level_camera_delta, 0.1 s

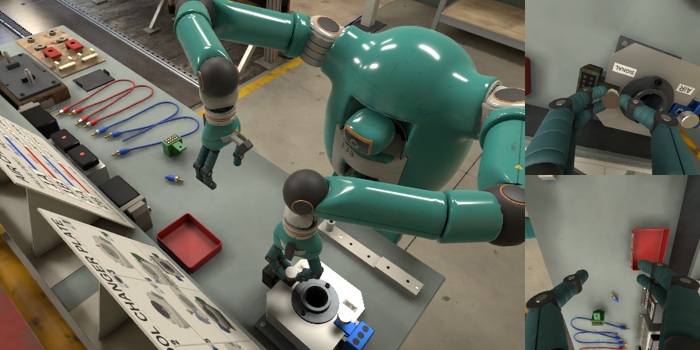R -63 616 613, 0 100 0, -67 0 -75, 69, tips 0 -44 146, 12 43 147, -12 43 147. L 85 689 405, 0 100 -1, 88 -1 -47, 15, tips 0 17 145, 12 -16 146, -12 -15 146. Base. Camera 803, 3 72 70, 100 -4 0

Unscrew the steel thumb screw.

R500500500500500500501t500500500i500500500m500500500 L501500501500495500485t500471484i500523490m500522490 B500500500
